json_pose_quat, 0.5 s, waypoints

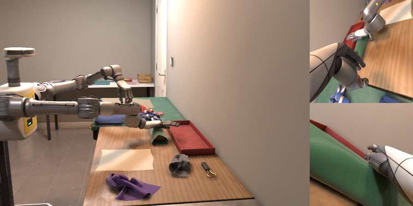R 890 -3 12, 53 2 -85, 85 2 53, 40, tips 30 104 102, 29 155 105, 5 166 110, -19 156 105. L 655 263 174, 0 0 -100, -65 76 0, 31, tips 15 -27 134, 25 -74 135, 7 -74 135, -11 -74 131. Base. Camera 651 -1625 571, 11 97 -21, 99 -11 1
{"right": {"position": [0.890, -0.003, 0.012], "rotation": [0.192, 0.672, 0.686, 0.200], "gripper": 0.040, "thumb": [0.030, 0.104, 0.102], "index": [0.029, 0.155, 0.105], "middle": [0.005, 0.166, 0.110], "ring": [-0.019, 0.156, 0.105]}, "left": {"position": [0.655, 0.263, 0.174], "rotation": [0.002, -0.347, 0.938, 0.001], "gripper": 0.031, "thumb": [0.015, -0.027, 0.134], "index": [0.025, -0.074, 0.135], "middle": [0.007, -0.074, 0.135], "ring": [-0.011, -0.074, 0.131]}, "base": [0.000, 0.000, 0.000]}

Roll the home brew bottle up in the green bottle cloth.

{"right": {"position": [0.889, -0.003, 0.023], "rotation": [0.192, 0.672, 0.686, 0.199]}, "left": {"position": [0.655, 0.261, 0.174], "rotation": [0.001, -0.362, 0.932, 0.000], "gripper": 0.041, "thumb": [0.014, -0.022, 0.134], "index": [0.025, -0.079, 0.135], "middle": [0.007, -0.079, 0.135], "ring": [-0.011, -0.080, 0.131]}}
